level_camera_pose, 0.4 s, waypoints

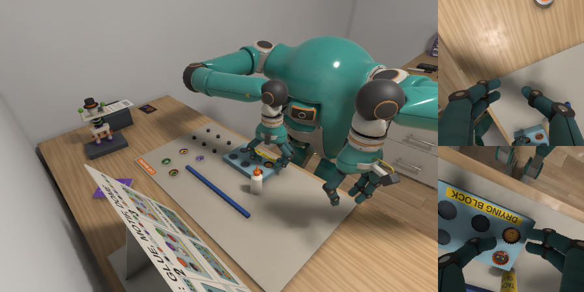R 129 522 614, 1 100 0, 92 0 -39, 42, tips 0 -30 129, 12 29 131, -12 29 131. L 259 439 390, 1 100 0, -97 1 -25, 34, tips 0 26 146, 12 -25 146, -12 -25 147. Base. Camera 557, -3 59 81, 100 5 0
R532630404501600500592500461042t500500500i500500500m500500500 L565610348501600500403501475034t500500500i500500500m500500500 B500500500

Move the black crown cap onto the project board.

R532633404501600500592500461042 Lt500501500
